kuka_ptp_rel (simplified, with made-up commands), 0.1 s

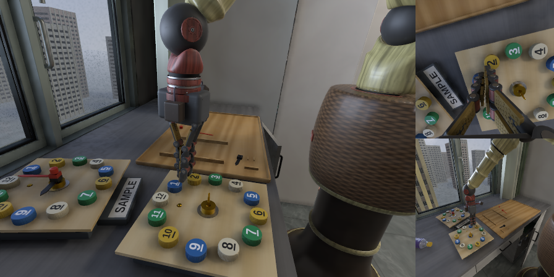R joints -46 38 30 71 0 40 -45, 491 482 85, 0 0 -100, -100 -1 0, 0. Torso joints 263. Base. Camera 300 835 334, 34 -86 -39, -92 -38 5

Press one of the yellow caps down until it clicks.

PTP_REL {A1 0.18, A2 -0.93, A3 0.79, A4 1.32, A5 0.00, A6 -1.15, A7 -0.18}
GRIP(0.3)
